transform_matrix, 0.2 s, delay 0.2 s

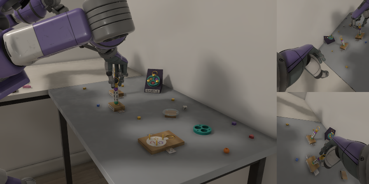R 481 -31 902, 0 -1 -100, 84 55 -1, 17, tips 15 31 124, 24 63 125, 6 62 125, -10 40 66. L 449 320 1001, 0 0 -100, -92 39 0, 36, tips 15 -21 125, 24 -72 125, 6 -72 125, -10 -40 66. Base. Camera 98 -922 1214, 45 83 -34, 88 -47 0
right matrix: -0.548 0.836 0.003 0.481 0.836 0.548 -0.014 -0.031 -0.013 -0.005 -1.000 0.902; gripper: 0.017; thumb: 0.015 0.031 0.124; index: 0.024 0.063 0.125; middle: 0.006 0.062 0.125; ring: -0.010 0.040 0.066
left matrix: -0.392 -0.920 -0.002 0.449 -0.920 0.392 -0.001 0.320 0.001 0.001 -1.000 1.001; gripper: 0.036; thumb: 0.015 -0.021 0.125; index: 0.024 -0.072 0.125; middle: 0.006 -0.072 0.125; ring: -0.010 -0.040 0.066
base: 0.000 0.000 0.000

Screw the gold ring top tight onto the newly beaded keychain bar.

right matrix: -0.937 0.349 0.000 0.484 0.349 0.937 -0.003 -0.032 -0.001 -0.003 -1.000 0.902; thumb: 0.015 0.030 0.124; middle: 0.006 0.063 0.125; ring: -0.010 0.041 0.066
left matrix: -0.392 -0.920 -0.002 0.449 -0.920 0.392 0.000 0.320 0.001 0.002 -1.000 1.001; gripper: 0.037
